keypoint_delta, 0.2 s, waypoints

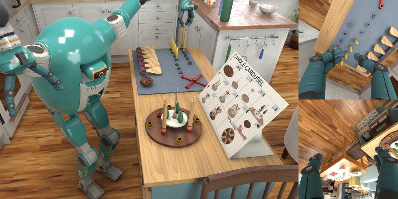R -320 389 530, 28 94 -20, 58 0 82, 126, tips 0 -75 146, 12 74 147, -12 74 147. L 232 477 1449, 0 100 -1, -80 0 -60, 28, tips 0 23 145, 12 -22 147, -12 -22 147. Base. Camera 728, 0 60 80, 100 -1 0

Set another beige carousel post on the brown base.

R500500500500501500500501500 L516511555495500499502500504t500500500i500500500m500500500 B500500500
